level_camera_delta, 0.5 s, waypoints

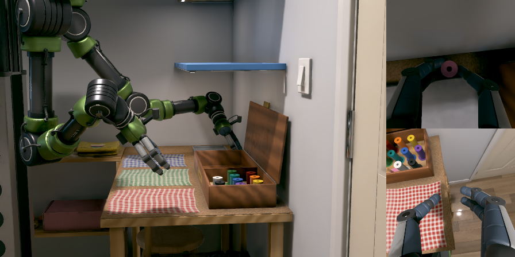R -82 265 1226, 61 79 0, 0 1 -100, 38, tips 0 -29 146, 12 27 146, -12 27 147. L 180 371 1948, 50 86 -7, -13 0 -99, 21, tips 0 18 145, 12 -19 146, -12 -20 147. Base. Camera 410, 0 14 99, 100 1 0

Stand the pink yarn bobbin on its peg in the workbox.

R500500500t500500500i500501500m500500500 L481438491500500497485t500491497i500508498m500509497 B500500500
